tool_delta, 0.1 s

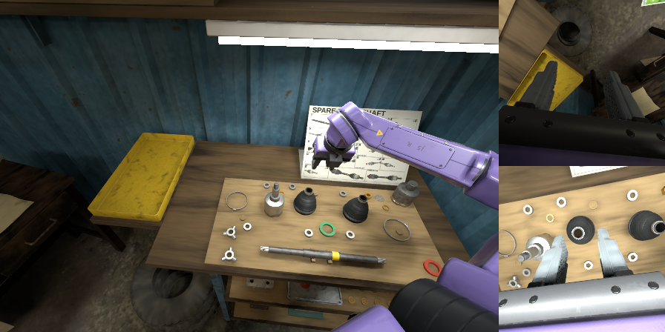R 223 471 478, 3 94 35, 100 0 -9, 41. L -414 222 225, 1 100 0, -92 0 -40, 62. Base. Head -23 45. Camera 713, 0 71 71, 100 0 0

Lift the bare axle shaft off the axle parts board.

R478502504502493480500 L503485518508513488500 B500500500 E500500
